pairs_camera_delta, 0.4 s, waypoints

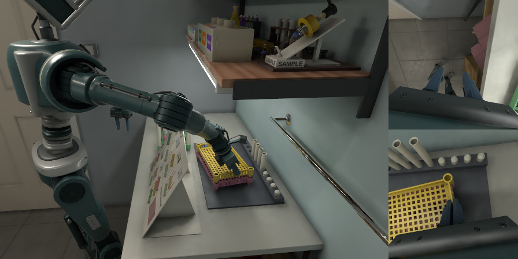R 171 168 991, 48 73 49, 26 42 -87, 3. L -404 -9 1404, 0 90 44, 99 7 -14, 46. Base. Camera 670, 0 -90 -44

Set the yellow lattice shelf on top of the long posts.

R: position x=+13 y=-52 z=+48 rotation rx=-0.7 ry=-2.1 rz=+9.8 grip=-3 | L: position x=+0 y=+0 z=+0 | base forward=+0 left=+0 turn_left=+0.0
